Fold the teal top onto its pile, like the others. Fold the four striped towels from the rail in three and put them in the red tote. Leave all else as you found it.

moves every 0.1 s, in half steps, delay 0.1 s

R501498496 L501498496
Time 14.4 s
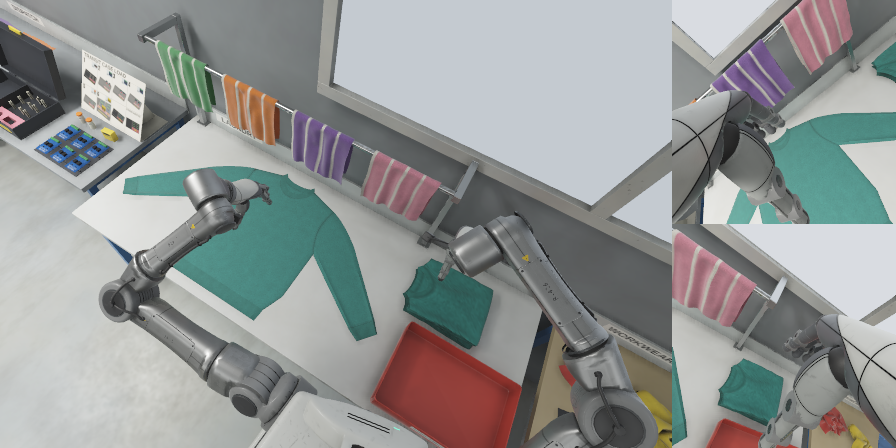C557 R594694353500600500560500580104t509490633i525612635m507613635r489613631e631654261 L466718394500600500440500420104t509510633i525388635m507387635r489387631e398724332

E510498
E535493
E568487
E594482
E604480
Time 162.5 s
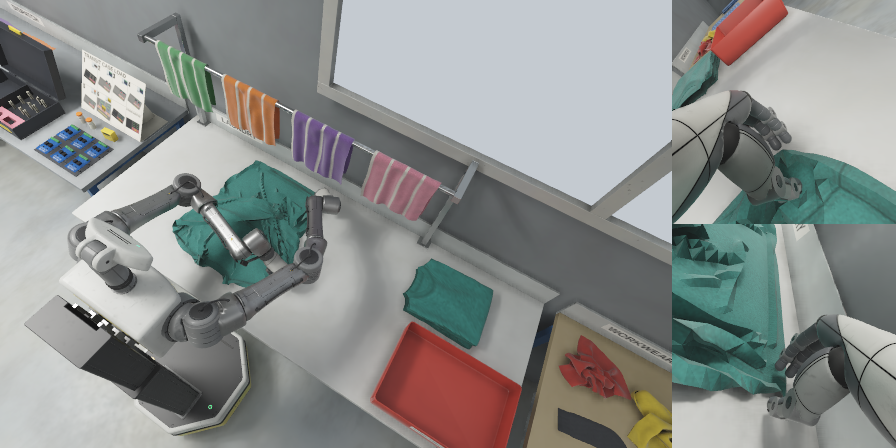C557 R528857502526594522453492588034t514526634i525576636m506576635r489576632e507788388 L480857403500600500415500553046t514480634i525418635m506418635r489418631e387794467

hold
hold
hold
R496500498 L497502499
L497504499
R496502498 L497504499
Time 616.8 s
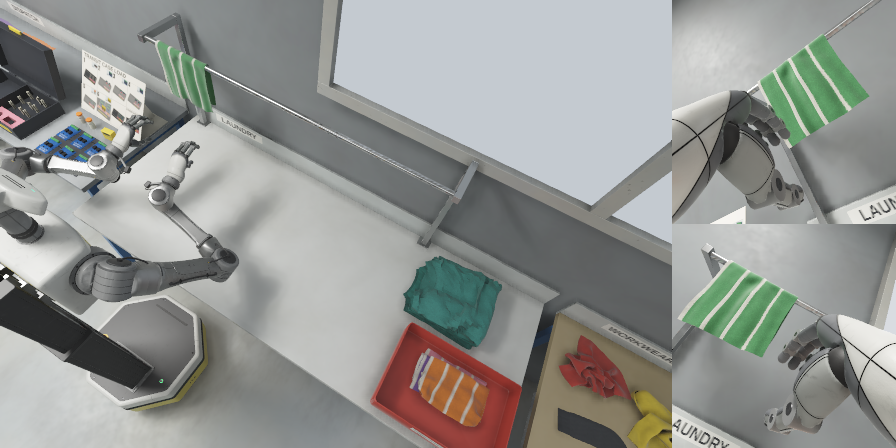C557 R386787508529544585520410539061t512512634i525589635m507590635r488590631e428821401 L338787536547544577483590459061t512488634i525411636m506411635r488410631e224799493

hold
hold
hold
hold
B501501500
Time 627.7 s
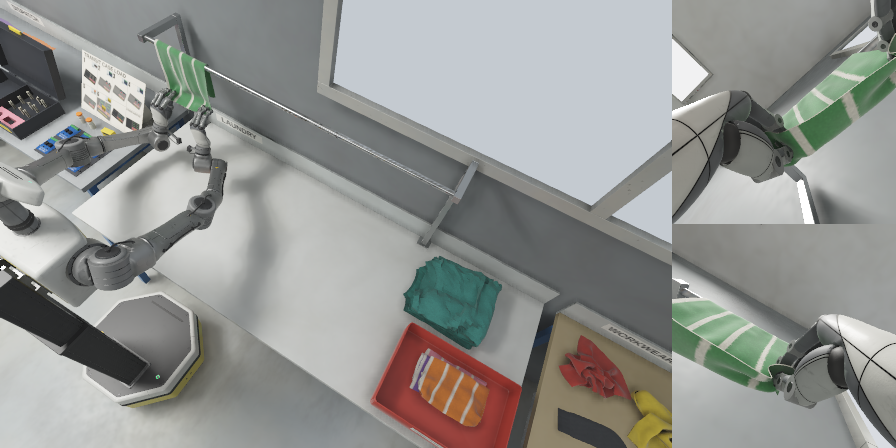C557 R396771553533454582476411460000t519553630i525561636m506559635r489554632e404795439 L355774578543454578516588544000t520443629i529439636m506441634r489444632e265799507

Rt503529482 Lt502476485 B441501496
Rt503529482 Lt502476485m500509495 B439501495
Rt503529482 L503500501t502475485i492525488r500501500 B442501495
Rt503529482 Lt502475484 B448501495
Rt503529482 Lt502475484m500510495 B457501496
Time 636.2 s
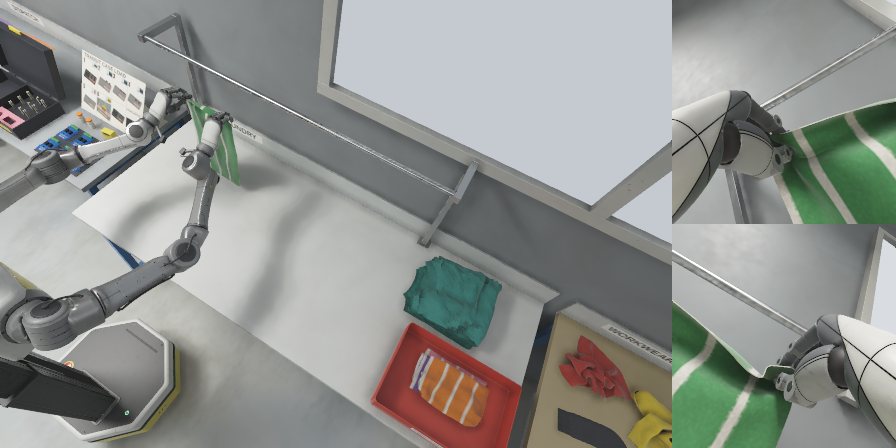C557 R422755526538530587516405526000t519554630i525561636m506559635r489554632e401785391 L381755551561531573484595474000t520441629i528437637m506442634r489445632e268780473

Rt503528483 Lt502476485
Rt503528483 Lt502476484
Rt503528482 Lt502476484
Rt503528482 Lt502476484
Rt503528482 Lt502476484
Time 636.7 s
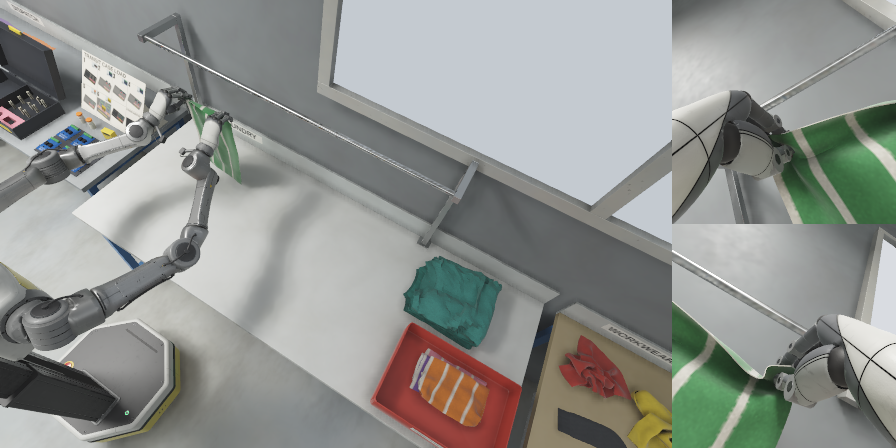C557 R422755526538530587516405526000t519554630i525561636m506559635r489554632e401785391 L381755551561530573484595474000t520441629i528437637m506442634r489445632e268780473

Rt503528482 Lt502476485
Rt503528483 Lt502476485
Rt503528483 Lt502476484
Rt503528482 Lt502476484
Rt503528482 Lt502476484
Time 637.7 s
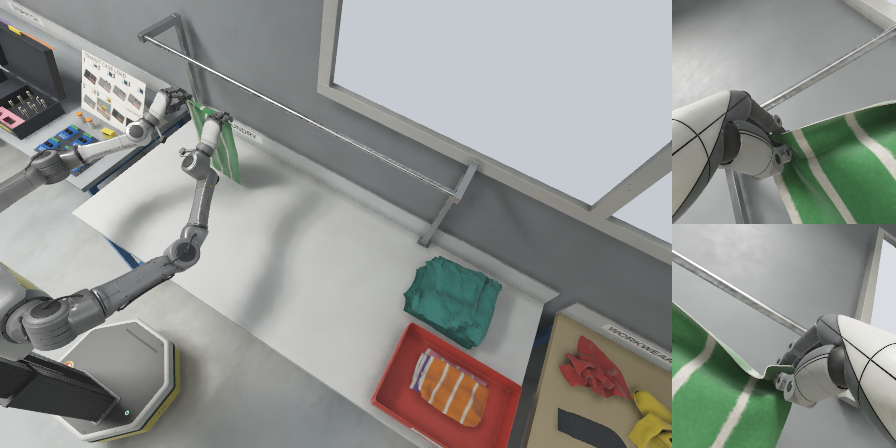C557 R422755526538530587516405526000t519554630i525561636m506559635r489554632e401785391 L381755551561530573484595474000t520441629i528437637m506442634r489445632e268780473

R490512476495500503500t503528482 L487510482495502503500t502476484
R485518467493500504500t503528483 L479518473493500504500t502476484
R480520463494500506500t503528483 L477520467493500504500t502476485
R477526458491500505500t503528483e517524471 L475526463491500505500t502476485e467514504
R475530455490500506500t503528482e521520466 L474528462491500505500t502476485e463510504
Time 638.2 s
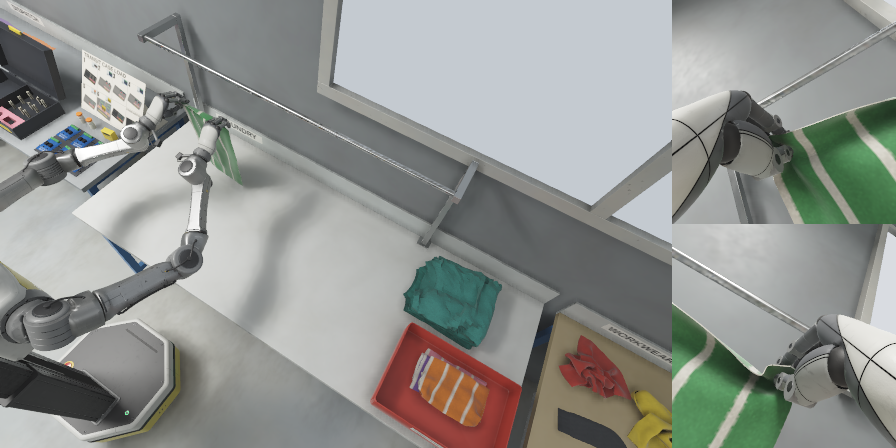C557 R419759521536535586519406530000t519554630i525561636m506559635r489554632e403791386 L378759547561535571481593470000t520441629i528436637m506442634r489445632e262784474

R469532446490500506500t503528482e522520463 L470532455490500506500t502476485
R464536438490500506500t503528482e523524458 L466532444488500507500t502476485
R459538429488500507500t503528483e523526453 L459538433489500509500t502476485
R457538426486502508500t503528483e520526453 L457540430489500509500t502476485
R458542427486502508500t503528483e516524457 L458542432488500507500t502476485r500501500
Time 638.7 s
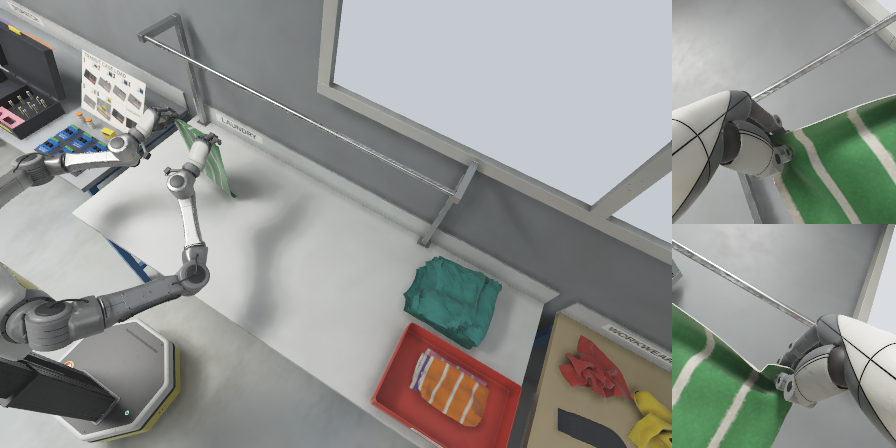C557 R411769506534545583524411539000t519554630i525561636m506559635r489554632e410797374 L369769534558545567476589461000t520441629i528436637m506442634r489445632e249787475

R459546433487500506500t503528483e513524459 L461546437486500508500t502476485
R462548439487500506500t503528483e508524463 L465548442486500508500t502476485
R466548441486500508500t503528482e505524466 L466548444488500507500t502476485
R466550444486500508500t503528482r500499500e502526468 L466550444488500507500t502476485
R466552444488500507500t503528483e500526469 L467552445488500507500t502476484i493529486
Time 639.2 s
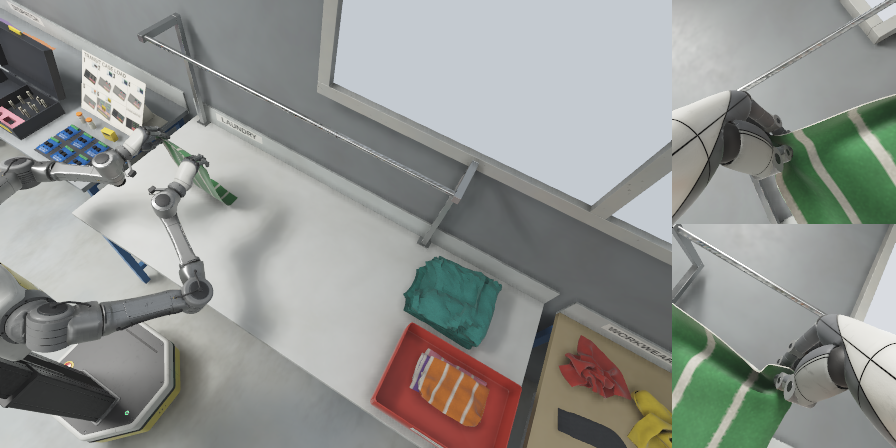C557 R400782488530556577530418548000t519554630i525561636m506559635r489554632e413804362 L359782517555556562470582452000t520441629i528436637m506442634r489446632e237792474

R467554445488502507500t503528483e497526469 L468552447488500507500t502476484
R469556446485502507500t503528483e496526470 L469556446487500510500t502476485
R469556446485500507500t503528483e495526468 L469556446487500510500t502476485
R468556444486500508500t503528483e495528468 L468556447486500508500t502476485
R466558444486500508500t503528483e493528469 L467558445486500508500t502476484
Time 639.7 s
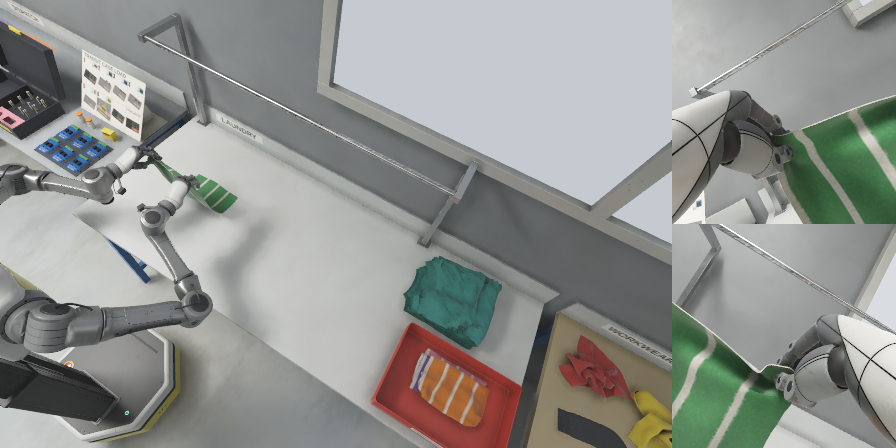C557 R391797474526566570535426557000t519554630i525561636m506559635r489553632e413812353 L350797503551566555464574443000t520441629i527436637m506442634r489446632e229798471

R466560444486500508500t503528483e492528467 L466560444486498508500t502476484
R466562444485500509500t503528483e489526467 L466562444485498509500t502476484
R465564442483500510500t503528483e488526465 L465564442483500510500t502476485
R465566442482500509500t503528482e486528466 L465566442483500510500t502476485
R466568444482500509500t503528482e486528466 L466566444485500509500t502476484
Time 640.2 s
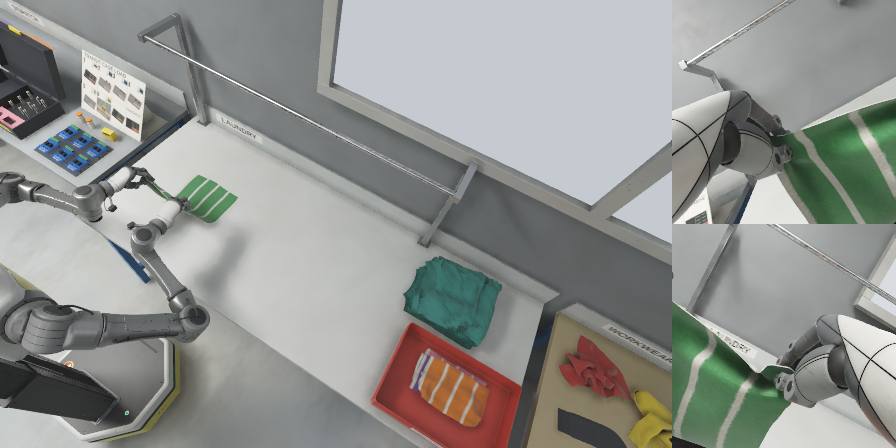C557 R382814459520577561541437566000t519554630i525562636m506559635r489553632e410820343 L341814488545577546459563434000t520441629i527436637m506442634r489446632e222805466

R470566448485500509500t503528483e485526467 L469564449486500511500t502476484
R473564451485502509500t503528483e486522469 L471562452486500511500t502477484
R475562455485500509500t503528483 L472564454485500509500t502477484
R474562457485500509500t503528483 L474562457485500509500t502477485
R475564459482500509500t503528483 L476564461483500510500t502477485
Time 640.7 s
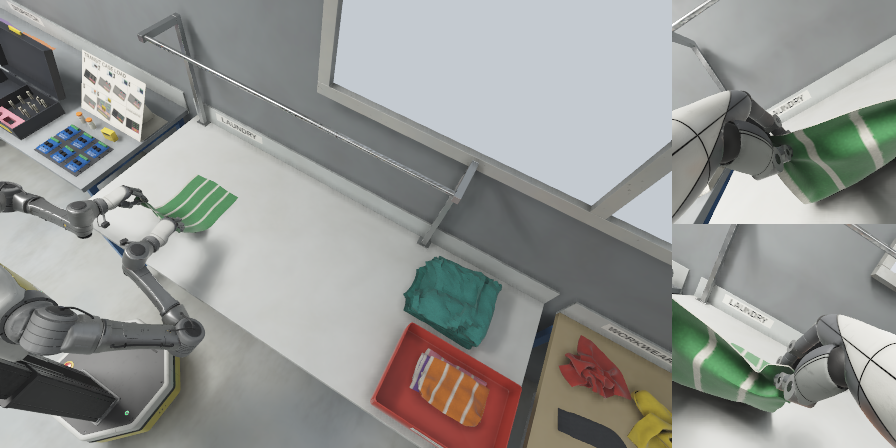C557 R373832445513586550546450574000t519554630i525562636m506559635r489553632e406827333 L332832474538586535455550426000t521441628i527436637m506443634r489446632e217813460

R477564462482500509500t503528483e488514477 L478564464483500510500t502477485e488516484
R481562465485500509500t503528483e491512477 L479562466485500509500t502477485e489514486
R482558467486500508500t503528482e491512477 L480558468486500508500t502477485e489514486
R484548470488500507500t503528483 L482546471488500507500t502477485
R485532476491500505500t503528483 L485532476491500505500t502477485
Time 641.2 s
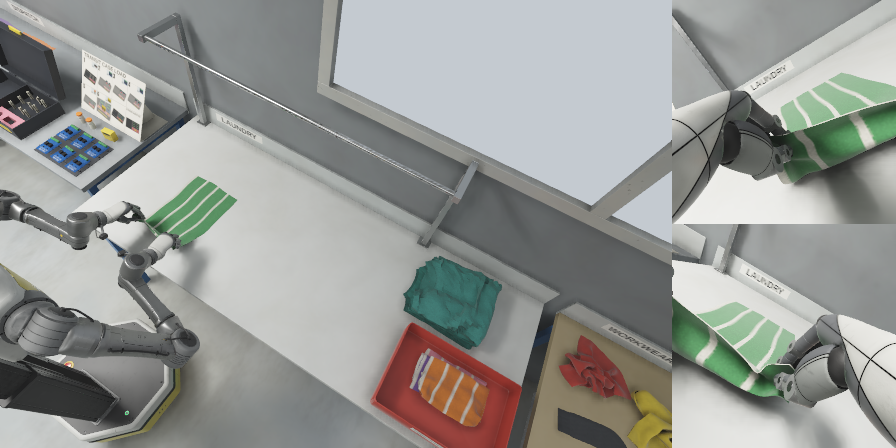C557 R367850435506593537549465580000t519554630i525562636m506559635r489553632e402832326 L326850464530593522451535420000t521441628i527435637m506443634r489446632e213818454

R491518485495500503500t503528483 L490518483t502477485
Rt503528483i495473487 Lt502477485
R501500497t503528483 Lt502477485
Rt503528483 Lt502477485
Rt503528482 Lt502477485
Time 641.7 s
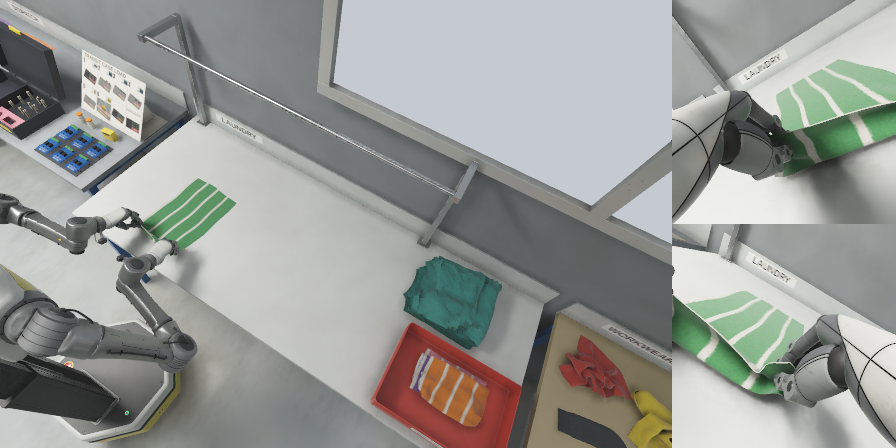C557 R365855432504594534550469581000t519554630i526561636m506559635r489553632e401833323 L324855461528594519450531419000t521441628i527435637m506443634r489446632e211820452

Rt503528483 Lt502477485
R498498497t502523487i495477490m499490495r500501500 L496500498t501482489i494526488m500507496r500499500
R497500495499500498500t500508497i497486495m500494498r500504500 L494502494t499497499i496517494m500503499r500497500
R496502493t497489503i498499499m500502500r500509500 L492502491t496516505i498505498m500496501r500491500
R495502491t498488504m501500500r500505500 L494502490t497518506m500498501r500495500
R496502490t497484504i498500499m500504500r500506500 L495500491t495524507i497503498m501493502r500494500
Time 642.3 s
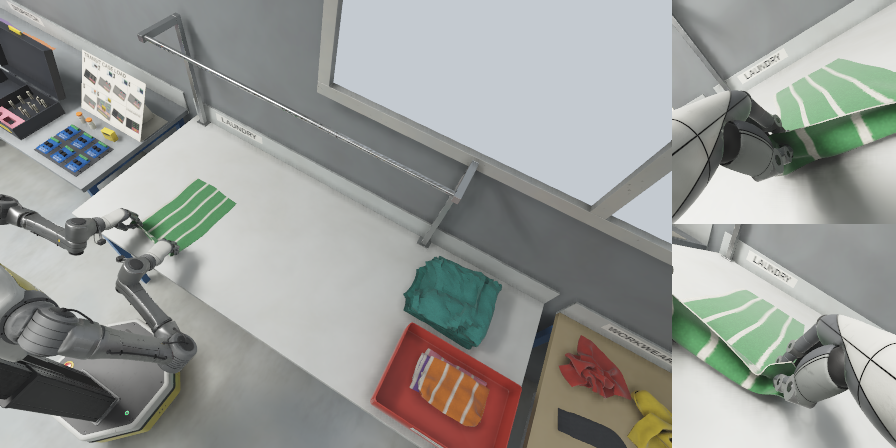C557 R364855431504594533550469581000t519549632i526563636m506560636r489559631e400833323 L323855459528594519450531419000t520443629i527435637m506443634r489441631e211821451

R498502492t498489503i499500499m500502500r500501500 L496500493t496523506i497505498r500499500
R496500493t499494501i500504500m500504500r500504500 L496500493t497518502i499499499m501492501r500496500
R496500493t500501500i501501500m500500499r500501500 L495500491t500501500i500499500m500499500r500499500
R495500491t500499499i501503500m500503500r500504500 L494500490t500498499i501496501m500498500r500496500
R494500490t500502499i501500500m500500501r500500499 L495500489t501495499
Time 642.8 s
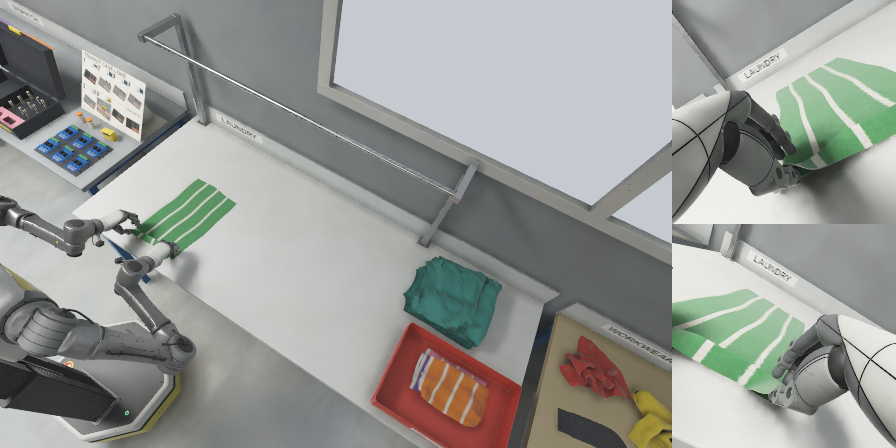C557 R364856429504594533550469581010t516537635i525563635m506563635r489564632e400834322 L322856458528594519450531419015t515468635i524437635m507435636r489437631e210821450

R493498488t500497499i500503500m500504500r500503500 L493498485t500501499i500494500m500496499r500494500
R491498485t500499500i500501500m500501500r500501500 L489498481t500499500i500498500m500500499r500499500
R487496480498500501500t499496500i500504500m500504500r500504500e501500495 L486498478499500503500t500503500i500497500m500498500r500497500e495498499
R486496478t500499500i500501500m500501500r500501500 L484496474t500501500i500499500r500499500e497498499
R486496478498500501500t499496500i500504500m500504500r500504500 L486496473498500501500t499505500i500496500m500495500r500496500
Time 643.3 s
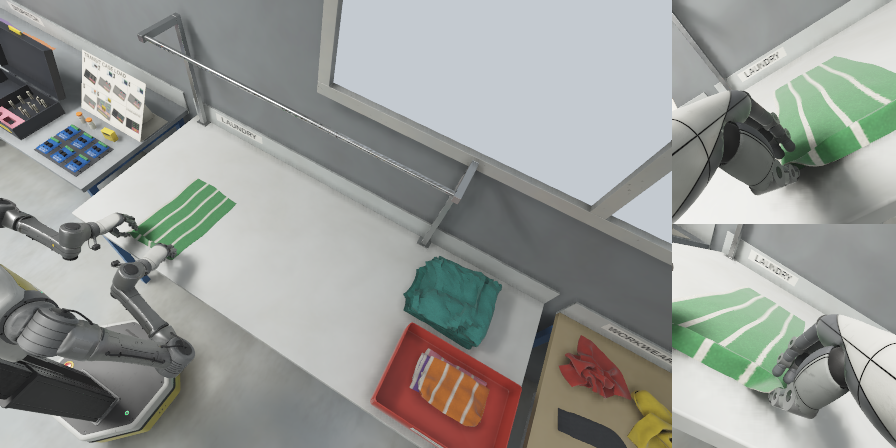C557 R361855425504594533550470581016t516534634i525567635m506567636r489567631e399834320 L319856453527594518450530419018t516466634i525432636m507433635r489432631e208822449

R485498476t500499500i500501500m500501500r500501500 L484496474497500502500t500501500i500499500m500499500r500500499
R487496480497500502500t499496500i500504500m500504500r500504500 L486496478497500502500t500503500i500497500m500497500r500497500
R492494486t500499500i500501500m500501500r500501500 L491494485497500502500t500501500i500499500m499500500r500499500
R497484495497500502500t499496500i500504500m500504500r500504500 L496486493497500502500t499504500i500496500m500496500r500496500
R502470503495500503500t500499500i500501500m500501500r500501500 L500470500495500503500t500501500i500499500m500499500r500499500
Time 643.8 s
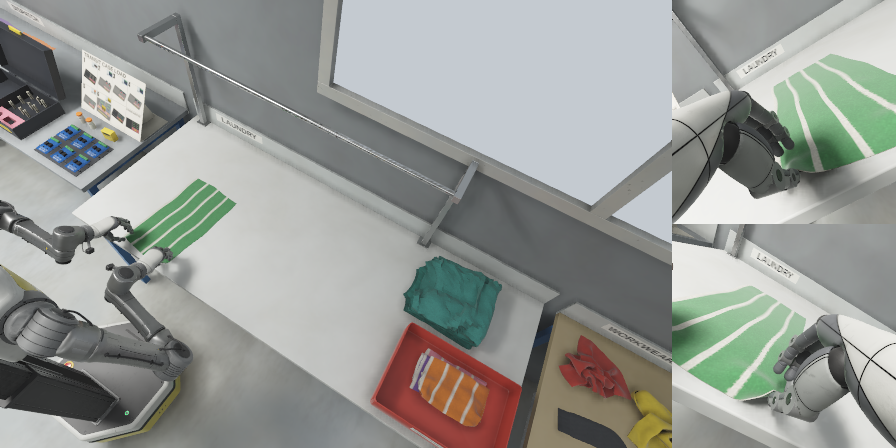C557 R358855421503595531550472582023t515531634i525570635m506570635r489571631e398835317 L316855448526595516449527418025t515470634i525429635m506429635r489428631e207823447

R506452510495500503500t499496500i500504500m500504500r500504500e518486541 L506450506495500503500t500503500i500497500m500496500r500497500e518478529
R509438515495500503500t500499500i500501500m500501500r500501500e522480552 L507438512495500503500t500500499i500500499m500499500r500499500e523470538
R511440519493500504500t499496500i500504500m500503500r500504500 L509440515495500503500t499503500i500497500m500496500r500496500
R513450520t500499500i499500500m500501500r500501500 L510450517495500503500t500501500i500499500m500499500r500499500
R515470524493500500500t499496500i500503500m500504500r500503500 L514470519496500505500t499504500i500496500m500497500r500496500
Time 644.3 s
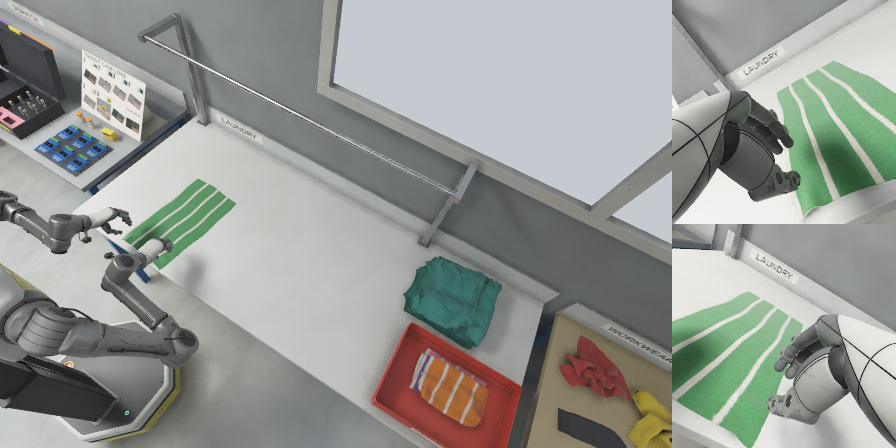C557 R361842424499597526551478583031t515527634i525574635m506574635r489575631e401832327 L318842451524597511449522417031t515473634i525426635m506425635r488424631e211818454

R515488528t500499500i500501500m500501500r501500500 L516488523497500507500t500501500i500499500m500499500r500499500
R519498535495500499500t499497500i500504500m500503500r500503500 L522498531500500507500t499504500i500496500m500496500r500496500
R522500540493500497500t500499500i500501500m500500499r500501500 L525502537500498507500t500501500i500499500m500499500r500499500e526480524
R524502544492502498500t499496500i500504500m500503500r500504500 L528502542500498507500t499504500i500496500m500496500r500496500
R526502547492502498500t500499500i500500501m500501500r500501500e510478543 L530500545498500508500t500501500i500499500m500499500r500499500
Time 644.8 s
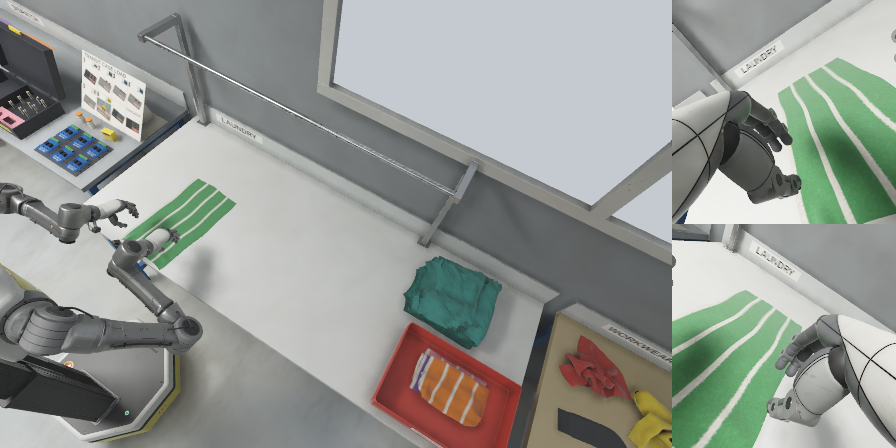C557 R366840434500598520551483584037t514524634i525577635m507577635r489578631e404828337 L323840459518598509448517416038t514476634i525422635m506422635r488421631e218813460

R527502549493502497500t499497500i500503500m500504500r500504500e511476540 L533500546497500507500t499504500i500496500m500496500r500497500
R526502547495500499500t500500499i500500499m500501500r499500500 L532502544499498505500t500501500i500499500m500499500r501500500
R524502544495500499500t499497500i500504500m500504500r500503500 L529502543499498505500t499504500i500496500m500497500r500497500
R522502540495500499500t500499500i500501500m500501500r500501500 L527502540499500505500t500501500i500499500m499500500r500499500
R518502533496502498500t499496500i500504500m500503500r500504500 L522502531500500504500t499504500i500496500m500497500r500496500
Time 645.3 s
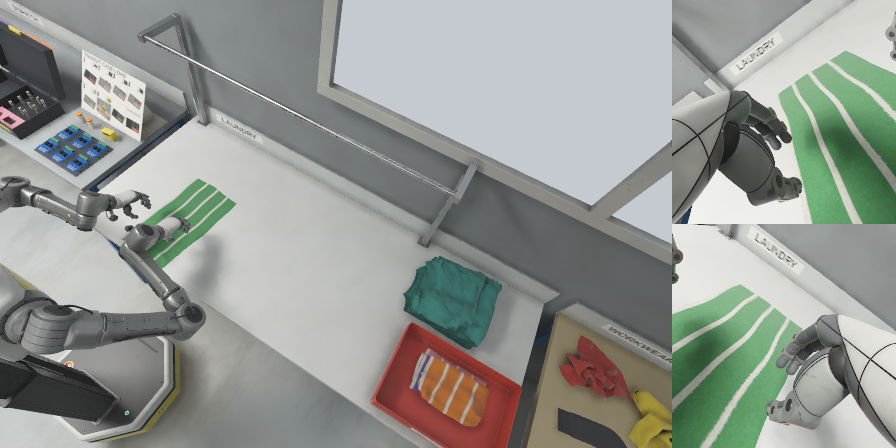C557 R373841446502599512552489585044t514521634i525581635m507581635r488581631e405823347 L332841472511599506448511415046t513480634i525418635m507418635r489418631e226808464

R513500525t499494500i500506500m500506500r500506500 L516500523502500503500t499506500i500494500m500494500r500493500
R508498514499500498500t499493500i500507500m500507500r500507500 L510498513r500494500
Ri500505500 L503498505
hold
hold
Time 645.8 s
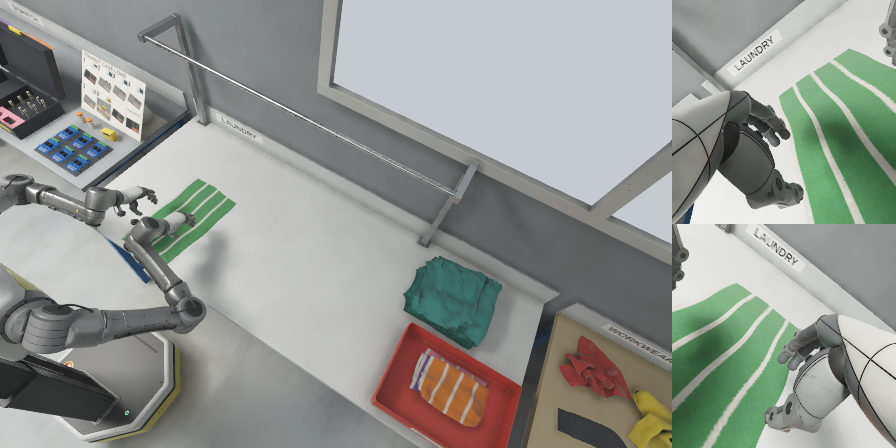C557 R376842451503599510552490585058t513514634i525588635m507588635r489589631e405821352 L335842476508599507447510416058t513486634i525412635m506412635r489411631e230807466

hold
hold
R500500500
L499500498
R500500500
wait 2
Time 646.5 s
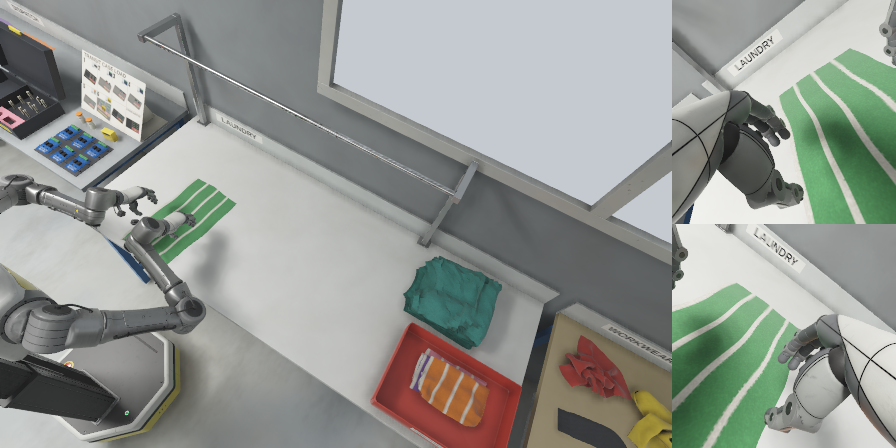C557 R376842451503599510552490585059t513514634i525589635m507589635r489589631e405821352 L335842476509599507447510416059t513486634i525412635m506412635r489411631e230807466

R496512493498502501500 L498512497498502504500
R492526491497504502500i500499500m500499500 L497528495496502505500
R490538487494506501500e490512499 L499538494496504505500e501506497
R489542486492506502500t500501500r500499500 L498542492496506505500t500499500i500501500m500501500r500501500e501506497
R489544486492506502500 L498544492495506508500e501510495
